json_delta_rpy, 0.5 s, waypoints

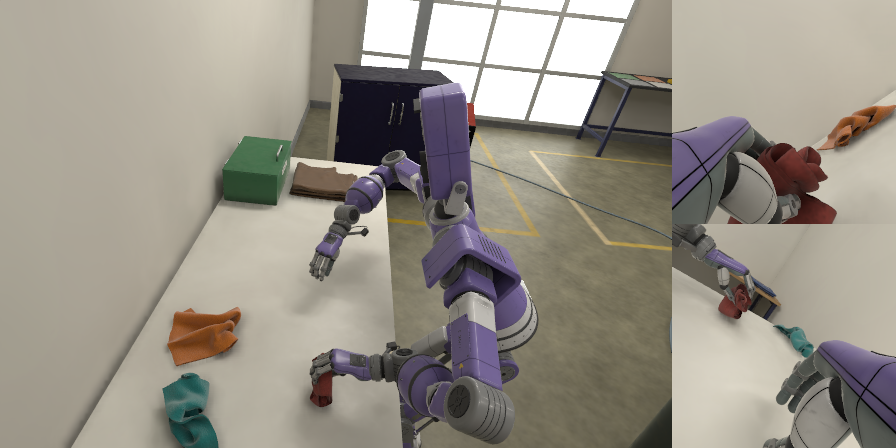R 401 -120 83, 15 31 -94, 40 85 34, 36, tips 15 21 124, 21 72 125, 4 72 125, -13 72 122. L 380 265 71, 64 0 -77, -77 0 -64, 9, tips 18 -39 122, 23 -65 126, 4 -63 126, -12 -59 122. Base. Camera 387 968 991, -1 -84 -54, -99 -5 9

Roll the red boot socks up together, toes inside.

{"right": {"grip": 0.38, "thumb": {"thumb_x": -0.1, "thumb_y": 0.1, "thumb_z": 0.0}, "index": {"index_x": -0.5, "index_y": 0.5, "index_z": 0.4}, "middle": {"middle_x": 0.0, "middle_y": -0.1, "middle_z": 0.0}}, "left": {"position": {"x": -5.6, "y": -0.2, "z": -3.9}, "rotation": {"roll": 0.2, "pitch": -0.5, "yaw": -0.1}, "grip": 0.00, "thumb": {"thumb_x": 0.7, "thumb_y": -27.6, "thumb_z": -13.9}, "index": {"index_x": -2.5, "index_y": 22.3, "index_z": -8.4}, "middle": {"middle_x": -0.2, "middle_y": 13.5, "middle_z": -6.0}, "ring": {"ring_x": 0.3, "ring_y": 2.5, "ring_z": -0.9}}, "base": {"forward": 0.1, "left": -0.1, "turn_left": 0.0}}
